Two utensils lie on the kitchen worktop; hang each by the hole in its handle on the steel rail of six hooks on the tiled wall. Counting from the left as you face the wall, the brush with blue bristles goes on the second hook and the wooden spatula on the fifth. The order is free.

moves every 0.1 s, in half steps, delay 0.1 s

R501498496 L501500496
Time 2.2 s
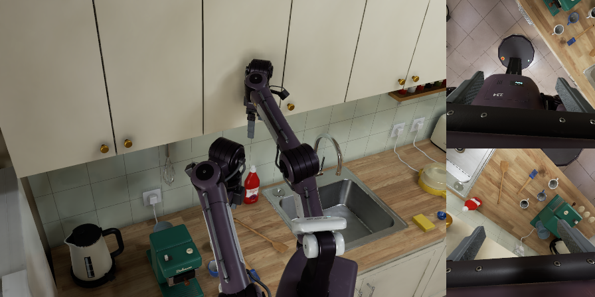C536 R532704562500600500464500407110e556679482 L504700446500600500536500593110e513679367

R509504482500504498500
R517514460499512494500
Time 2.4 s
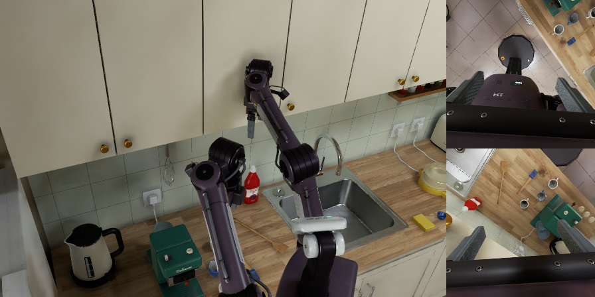C536 R533704561501600500463500407110e556679481 L504701447500600500536500593110e513679367

R527534444496508491500
R534560441494496487500
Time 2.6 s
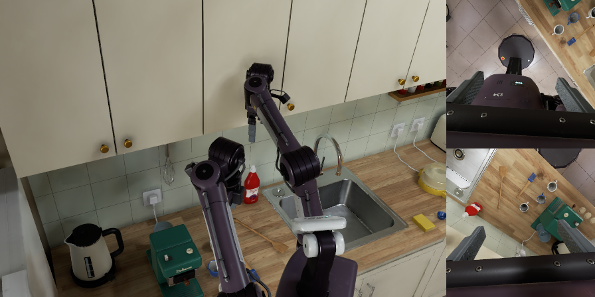C536 R535708555504600499460500408110e556678475 L504701447500600500536500593110e513679367

R533574458493484483500 L503498493
R527574481495474483500 L504498497
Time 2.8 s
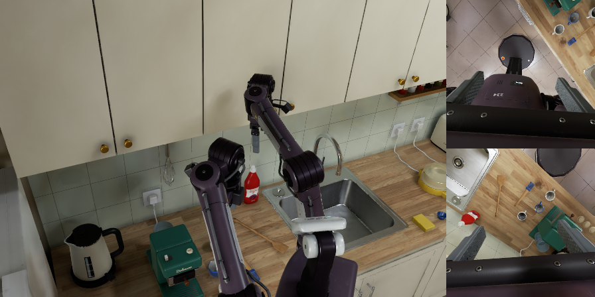C536 R539716550511599496465500406110e557678470 L504700446500600500536500593110e513679367

R520568498496468487500
R517564507496464487500
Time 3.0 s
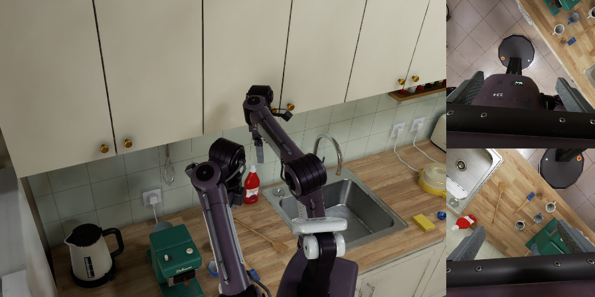C536 R541724550516599496477500403110e558678469 L504700446500600500536500593110e513679367

R516560509498464488500
R512556510498466488500
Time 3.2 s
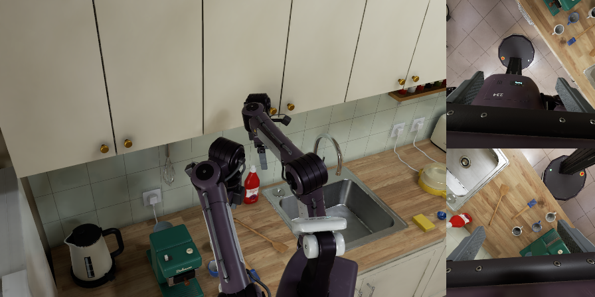C536 R543731552522598498490500400110e559677469 L504701447500600500536500593110e513679367

R512552510500466490500
R510550512500466490500e499500516
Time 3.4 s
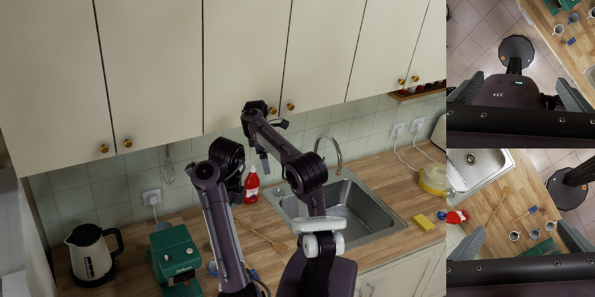C536 R544737554526597500504499400110e559677470 L504700447500600500536500593110e513679367

R511550514500466490500e495502515
R509552519500464490500e489504506
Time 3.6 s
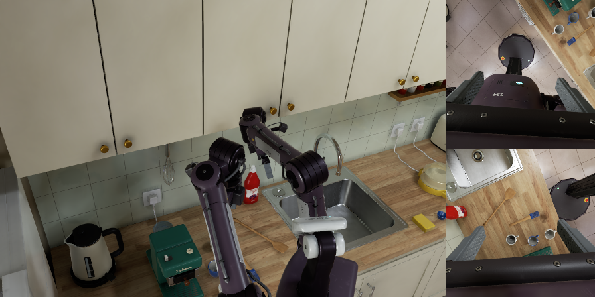C536 R545743555530595504517499401110e559678471 L504700446500600500536500593110e513679367

R508550521502464489500e481506497
R507546519502466489500e473506495
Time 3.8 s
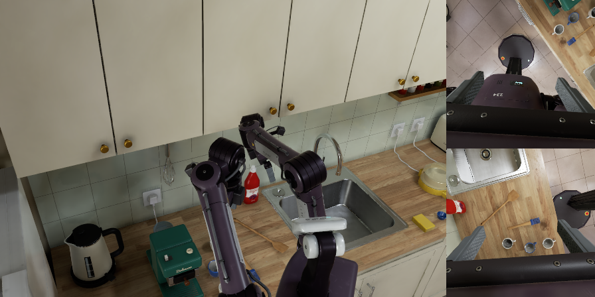C536 R546749558533594508530498405110e557678471 L504700447500600500536500593110e513679367

R507546519503466491500e466508492
R507546519505464491500e460512493
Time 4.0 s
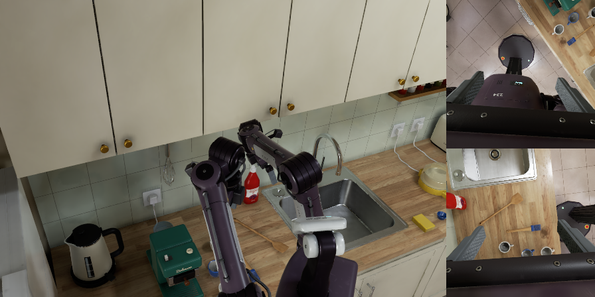C536 R546755561535593513542497409110e553679470 L504700447500600500536500593110e513679367

R508546521505464491500e456516494
R506544521505466491500e452520494
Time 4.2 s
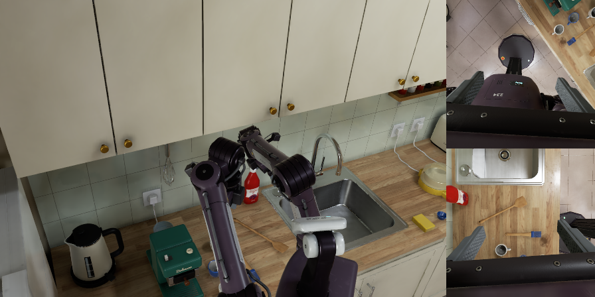C536 R547760563536591519554496416110e548681469 L504700446500600500536500593110e513679367

R504546524505466493500e457520497
R504546524507464493500
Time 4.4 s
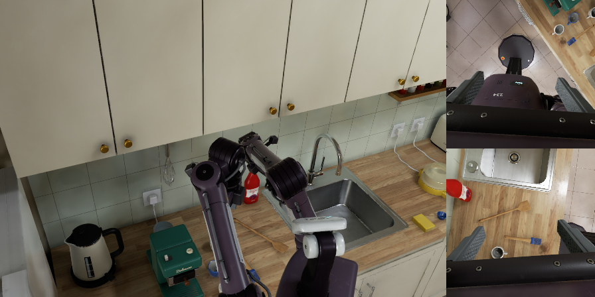C536 R547765566536590526565496424110e544683469 L504700446500600500536500593110e513679367

R504544524507464493500
R504542522507466493500
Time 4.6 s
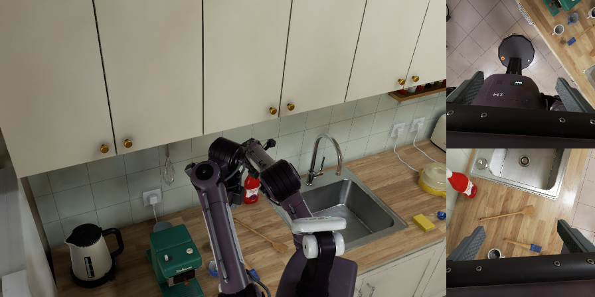C536 R547771569534588533575495434110e541684469 L504700447500600500536500593110e513679367

R504544522507466493500
R504544524509464492500
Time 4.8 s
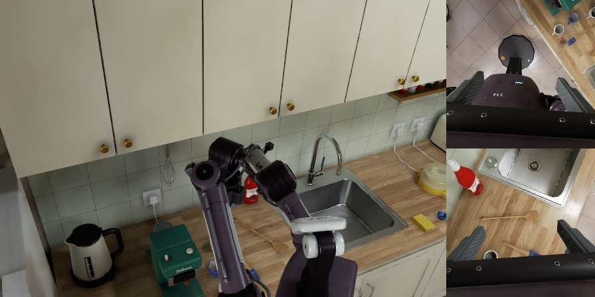C536 R548776572532586539583494444110e538686470 L504700446500600500536500593110e513679367

R502542524509464494500
R500542522509464494500
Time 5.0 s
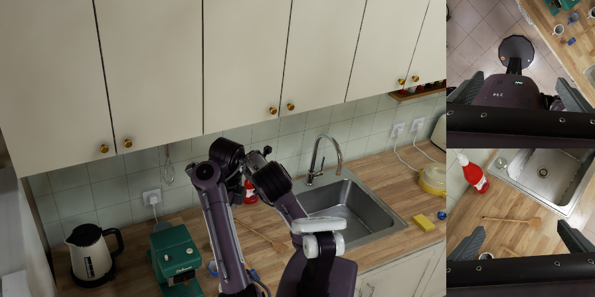C536 R548781575529584546589494456110e536687472 L504700446500600500536500593110e513679367

R502542522509466494500e486510527
R502542522509466496500
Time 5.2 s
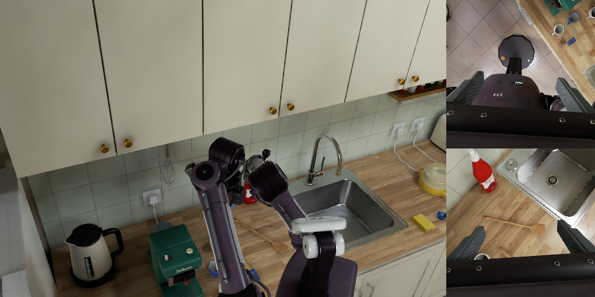C536 R548786578524582552594493468110e534689475 L504700446500600500536500593110e513679367

R500542522509464496500
R500542522509464496500
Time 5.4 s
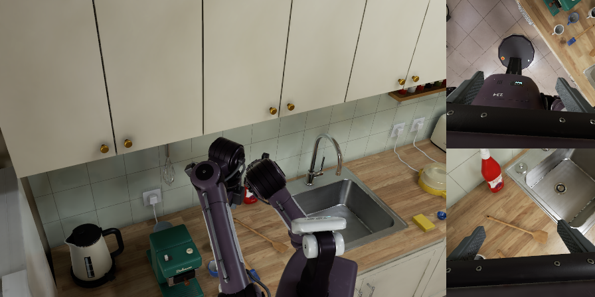C536 R548791581518580558598492481110e533690479 L504700446500600500536500593110e513679367

R498542523510466498500
R498540521512466500500
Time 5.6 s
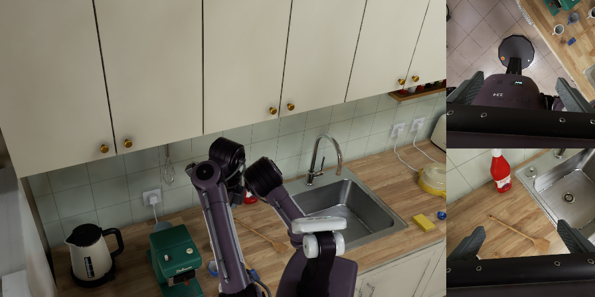C536 R547796584510578562599492494110e531692483 L504700446500600500536500593110e513679367

R499540518512464500500
R499540518512464500500
